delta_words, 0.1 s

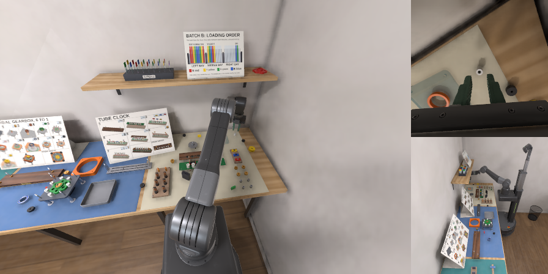R 236 659 838, 0 100 -1, 96 0 -29, 26. Base. Head -9 41. Camera 723, 0 66 75, 100 0 0

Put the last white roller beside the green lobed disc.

R left 1 down 13
